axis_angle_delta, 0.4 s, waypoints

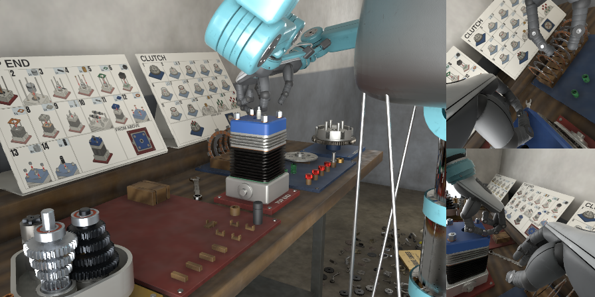R 515 -29 211, -32 39 -86, 52 84 19, 21, tips 15 29 125, 21 65 125, 4 65 125. L 458 92 185, 0 0 -100, -99 -12 0, 1, tips 19 -35 107, 18 -58 109, 7 -45 63. Base. Camera -311 704 340, 80 -55 -23, -57 -82 -1

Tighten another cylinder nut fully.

right position: 0.0 -0.1 0.0; gripper: 2.1; thumb: 0.1 0.1 0.0; index: 0.0 0.0 0.0; middle: 0.0 0.0 0.0
left position: 0.1 0.0 0.0; rotation: -0.01 -0.01 -1.00 4.3; gripper: 0.0; thumb: 0.3 -2.6 -1.9; index: 0.7 2.7 -2.2; middle: 0.0 0.0 0.0
base: 0.0 0.0 0.0
